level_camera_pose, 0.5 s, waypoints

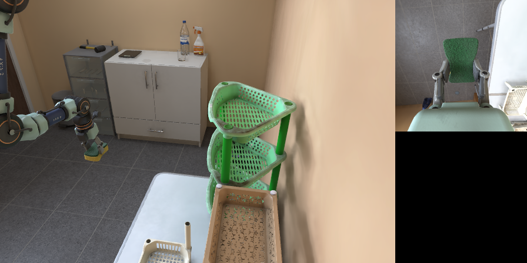R -434 688 987, 4 98 19, 98 0 -19, 47. Base. Camera 804, 0 52 86, 100 0 0
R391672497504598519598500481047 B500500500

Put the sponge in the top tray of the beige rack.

R409663477509598518591499458045
